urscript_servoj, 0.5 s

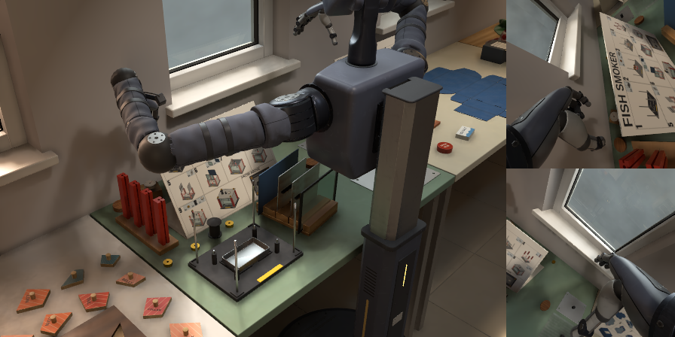R joints 114 57 -65 131 95 -101 67, 383 -181 465, 1 0 -100, 99 14 1, 96, tips 15 -26 114, 21 121 115, 4 121 116, -13 121 112, -29 118 92. L joints 73 73 -63 95 102 -71 -47, 531 374 272, 12 14 -98, -45 89 7, 45, tips 15 -5 125, 15 -88 126, 6 -43 75, -10 -40 66, -22 -39 60. Torso joints 761. Base. Camera -812 1096 1062, 65 -55 -53, -65 -76 -1
servoj([1.9958, 0.9881, -1.1367, 2.2808, 1.6660, -1.7552, 1.1705]) # right
rq_move(0) # right
set_thumb([0.015, -0.026, 0.114]) # right
set_index([0.021, 0.121, 0.115]) # right
set_middle([0.004, 0.121, 0.116]) # right
set_ring([-0.013, 0.121, 0.112]) # right
set_little([-0.029, 0.118, 0.092]) # right
servoj([1.2677, 1.2710, -1.0944, 1.6574, 1.7888, -1.2385, -0.8265]) # left
rq_move(134) # left
set_thumb([0.015, -0.005, 0.125]) # left
set_index([0.015, -0.088, 0.126]) # left
set_middle([0.006, -0.043, 0.075]) # left
set_ring([-0.010, -0.040, 0.066]) # left
set_little([-0.022, -0.039, 0.060]) # left
set_torso([0.761])
set_base([0.000, 0.000, 0.0000])

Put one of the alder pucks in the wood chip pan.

servoj([1.9971, 0.9875, -1.1360, 2.2799, 1.6678, -1.7565, 1.1706]) # right
set_thumb([0.015, -0.027, 0.114]) # right
set_middle([0.004, 0.122, 0.116]) # right
set_ring([-0.013, 0.122, 0.113]) # right
set_little([-0.028, 0.117, 0.093]) # right
servoj([1.0647, 1.0942, -1.1121, 1.2930, 1.8856, -1.1905, -1.5661]) # left
rq_move(135) # left
set_thumb([0.015, -0.006, 0.125]) # left
set_index([0.016, -0.088, 0.126]) # left
set_little([-0.021, -0.039, 0.060]) # left
